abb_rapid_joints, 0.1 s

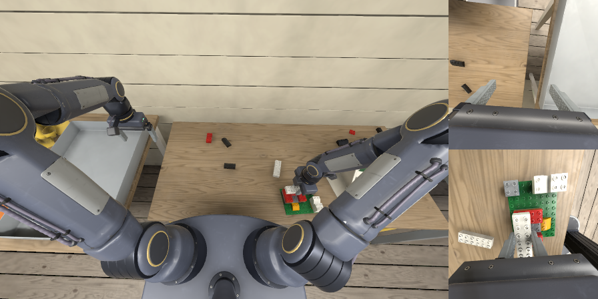R joints 29 37 0 125 -64 20 -63, 326 -328 89, -1 0 -100, -100 -10 1, 30. L joints 1 18 -14 98 -17 60 -6, 437 343 308, 0 0 -100, 0 100 0, 110. Torso joints 574. Base. Camera 43 1 835, 55 1 -83, 2 -100 0
T_ROB_R: MoveAbsJ [28.6,36.7,0.3,124.6,-63.7,19.9,-63.0], vmax, fine, tool0;
T_ROB_R: g_MoveTo 30.4;
T_ROB_L: MoveAbsJ [1.0,18.3,-14.4,97.8,-17.2,60.4,-6.5], vmax, fine, tool0;
T_ROB_L: g_MoveTo 110.0;
Set_torso [573.9];
Set_base [0.0,0.0,0.0];

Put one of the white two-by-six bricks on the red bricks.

T_ROB_R: MoveAbsJ [28.0,37.5,-0.7,124.3,-64.8,19.1,-61.9], vmax, fine, tool0;
T_ROB_R: g_MoveTo 0.2;
T_ROB_L: MoveAbsJ [1.0,18.3,-14.4,97.9,-17.3,60.3,-6.4], vmax, fine, tool0;
Set_base [0.2,-0.2,0.0];
